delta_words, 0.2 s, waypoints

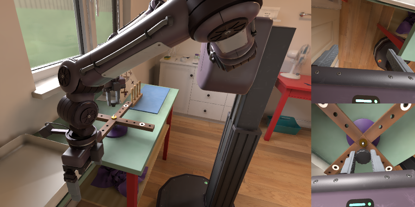R -179 402 781, 0 100 0, 80 0 60, 32. L -157 413 348, 0 100 0, 16 0 99, 110. Base. Camera 568, 3 45 89, 100 -7 0

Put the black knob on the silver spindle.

R down 24 tipaway 0 close 32 L right 0 tipaway 0
